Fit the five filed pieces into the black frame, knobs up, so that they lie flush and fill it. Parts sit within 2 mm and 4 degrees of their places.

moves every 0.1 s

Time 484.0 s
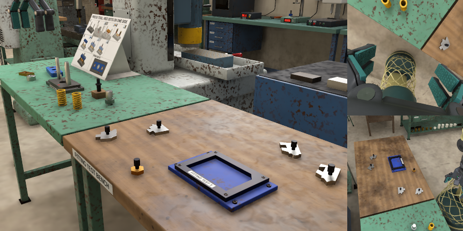C520 R399527502500600500579500439112e399419394

R500500500500500500460
R505503497500500500460e510501499
R512508494500500500460e525503496
R524515488500500500460e544506493
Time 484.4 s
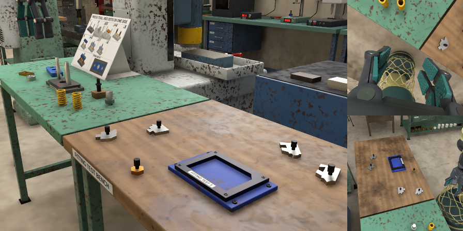C520 R403530500500600500579500439063e404419393

R534521483500500500470e548508491
R540525480500501500500e538507490
R541527479
R542527478
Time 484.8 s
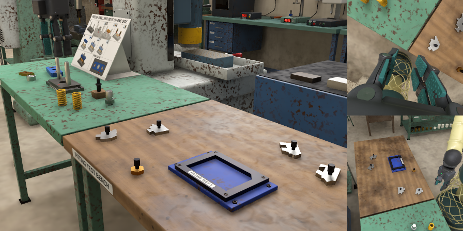C520 R420541492499600500578501438039e422422389

R543527478500501500500
R543528478
R542529479e524508496
R538533480499501499500e523509499
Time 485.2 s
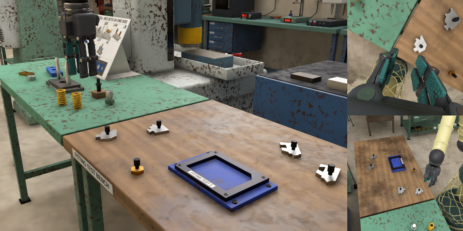C520 R439554483499600500578501437039e433425386

R536537482e521510505
R530541485e518511511
R522544489500501499500e515512517
R513539493e511511520
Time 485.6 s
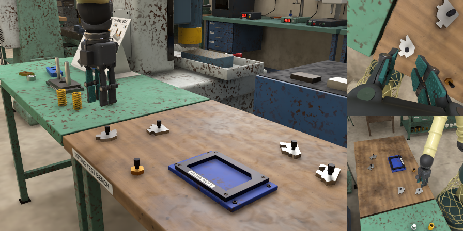C520 R450572478499600500577501436039e442431391

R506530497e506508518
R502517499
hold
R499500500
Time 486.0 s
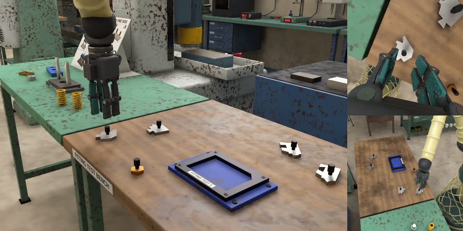C520 R451578477500600500577500436039e444433396

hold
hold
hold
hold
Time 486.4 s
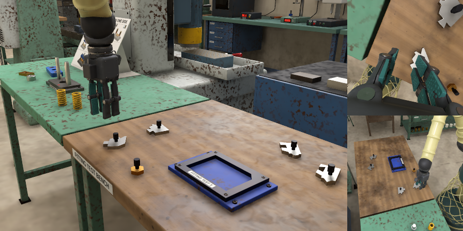C520 R451578477500600500577500436039e443433396

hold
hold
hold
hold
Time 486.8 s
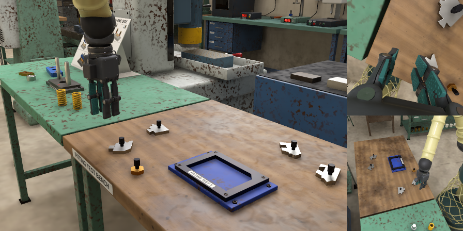C520 R451578477500600500577500436039e443433396

R505501493
R510502486
R516504478
R519506473
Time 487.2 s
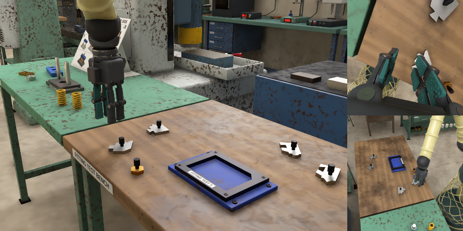C520 R457580470500600500577500436039e445433392

R520510472
R518515475e513504489
R511519485e511506501
R504522495e506507513
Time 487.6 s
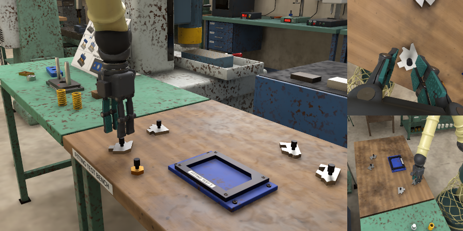C520 R463587462499600500577501436039e451435388

R499519499e502506516
R499513500e501504512
R500506500e501502506
R500502500
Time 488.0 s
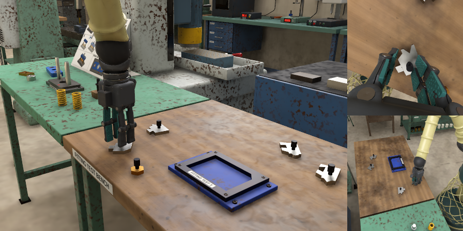C520 R463592462500600500577500436039e452437393

hold
R499499500500500500461
hold
hold
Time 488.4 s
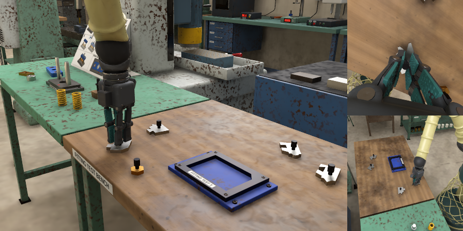C520 R463592462500600500577500436009e452437392

hold
hold
hold
R500493500
R501484500
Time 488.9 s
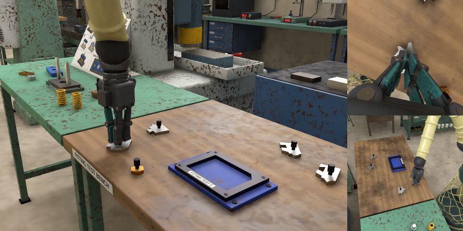C520 R463591462500600500577500436009e452437392

R505473497500499500500
R511466492500497500500
R523468485500494500500
R533475478500491500500e516503452
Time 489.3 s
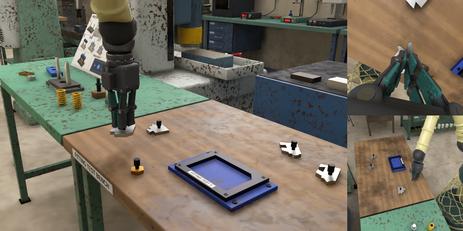C520 R468578458500600500580500440009e452433378

R540484473500488500500e523510452
R543491471499487500500e523513456
R543495471499486499500e522516460
R543498472500486499500
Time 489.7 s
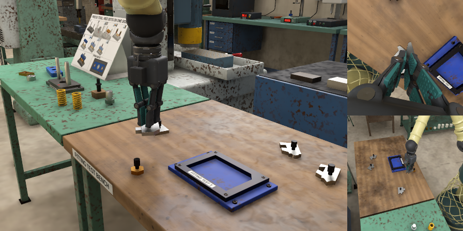C520 R486573447499600500590501456009e463439358

R543499471500486499500
R544499471499487499500e519520465
R543500471499487500500e518521466
R543500471500486500500e516522467
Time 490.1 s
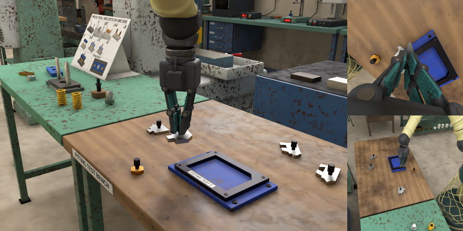C520 R505573435499600500597501474009e471448342

R543500471500486499500e515522468
R543502471499487499500e514523471
R543506472499488499500e514523476
R541511473499489499500e514523480
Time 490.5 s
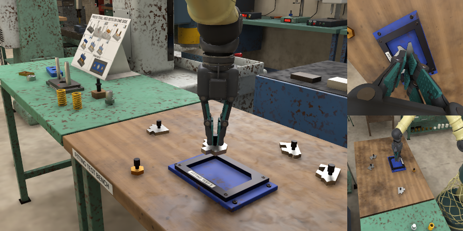C520 R524575423499600500600501494009e478458329

R532516479500493499500
R521521486500497499500
R509519494
R502513499
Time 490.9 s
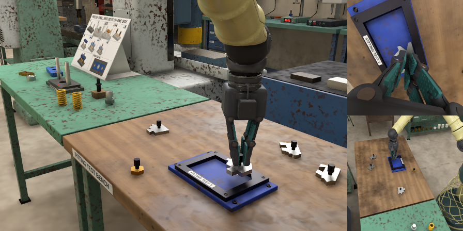C520 R534583416500600500600500500009e483465326

R499505500
hold
hold
hold
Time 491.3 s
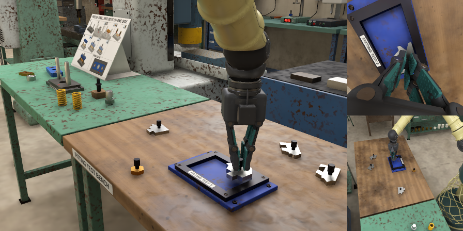C520 R534585416500600500600500500009e484465326

hold
hold
hold
R499498501
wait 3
R499499501
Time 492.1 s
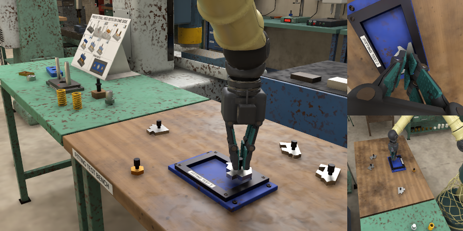C520 R534585416500600500600500500009e484465327

R499500502500499500500
R500501503
R500502504500499500500
R499502503
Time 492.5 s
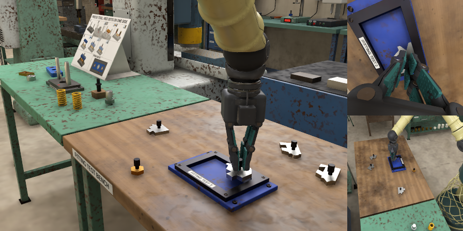C520 R534586418500600500600500502009e484466328

R499502502
R499502501
R499503500
R499503500
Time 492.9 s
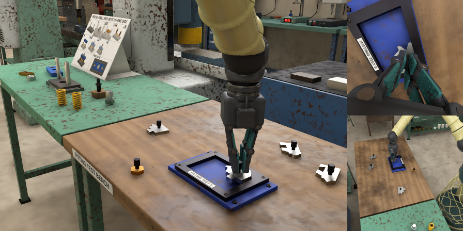C520 R534588418500600500600500502009e485466329

R500503500
R500502500
R499503500e503504499
hold
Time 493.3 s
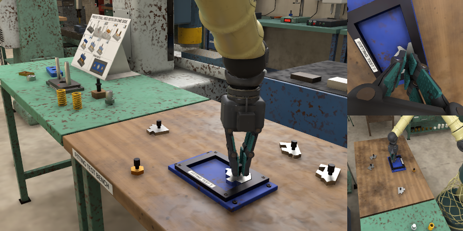C520 R534589418500600500600500502009e486467329

R499500500
hold
hold
R499500500500500500514
R499500500500500500513
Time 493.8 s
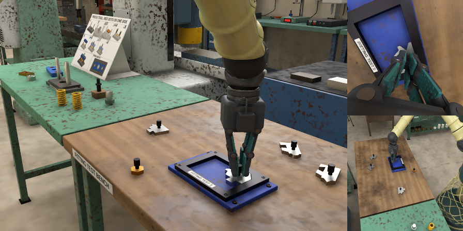C520 R534589418500600500600500502013e486467328

hold
hold
R500494501
R500484501
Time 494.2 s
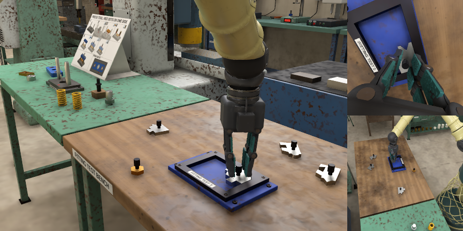C520 R534589418500600500600500502022e486467328

R505474501
R514469501500501500500e495496497
R527473503500504500518e501501503
R541482504500506500500e508506512
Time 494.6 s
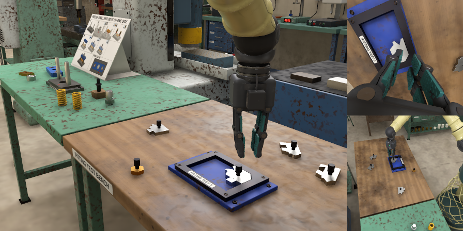C520 R540577418500600500600500499022e484465327

R550490505499507500500e514510519
R553495505500508500500
R553499505500509499500
R552501504500508499500
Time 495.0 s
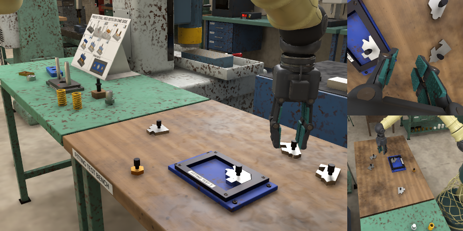C520 R563575421499600500599501487040e490471337

R550503505500507499500
R548507505500507499500
R539511504500505499500
R525514503e512518514
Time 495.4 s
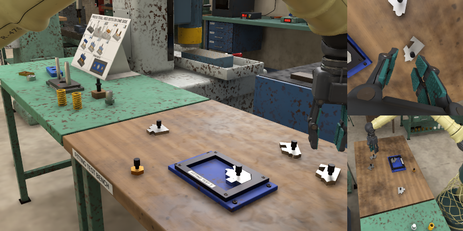C520 R583577423499600500598501478040e497479349

R512511501
R503505500
hold
R499499500
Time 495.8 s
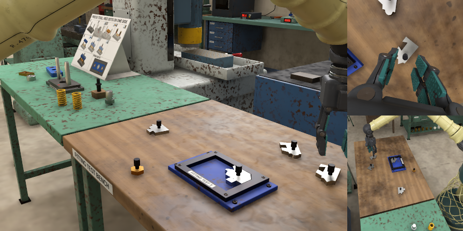C520 R586580423499600500598501478040e499482351

hold
R500504500
R499511500
R499518500
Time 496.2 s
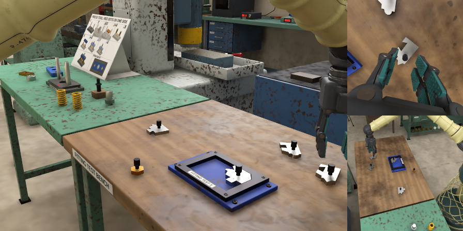C520 R586583423500600500598500478040e500482351

R499521500
R499519500
R499515500
R499509500
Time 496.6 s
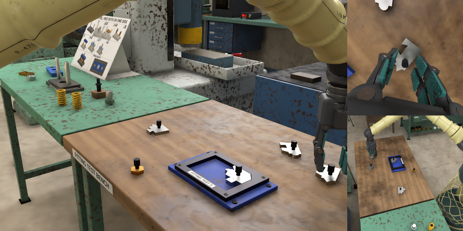C520 R586591423500600500598500478040e501485353

hold
hold
R499499501500500500460
hold
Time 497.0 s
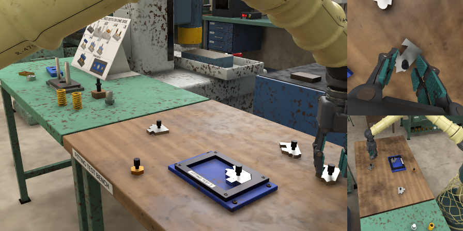C520 R586592423500600500598500478039e501486353

hold
hold
hold
hold
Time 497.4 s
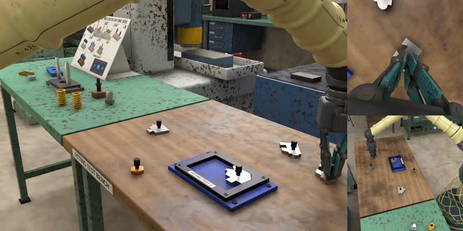C520 R586592423500600500598500478009e502486353

hold
hold
R499491500
R498483500
R494472501500498499500e495490492
